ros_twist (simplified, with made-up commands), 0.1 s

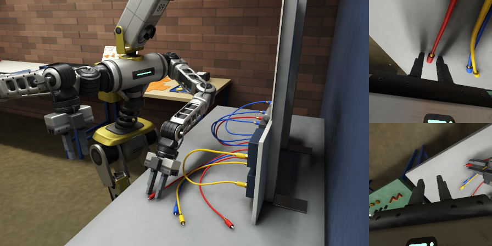R 313 -431 207, 14 1 -99, 0 100 1, 28. L 404 -247 17, 4 -50 -87, 100 8 0, 28. Base. Camera 993 -767 569, -61 70 -37, 76 65 -1

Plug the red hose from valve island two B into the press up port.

right_twist: {linear: {x: 0.000, y: 0.000, z: 0.000}, angular: {x: 0.00, y: 0.00, z: 0.00}}
right_gripper: {position: 0.028}
left_twist: {linear: {x: 0.000, y: 0.000, z: 0.000}, angular: {x: 0.00, y: 0.00, z: 0.00}}
left_gripper: {position: 0.028}
cmd_vel: {linear: {x: 0.000, y: 0.000}, angular: {z: 0.00}}
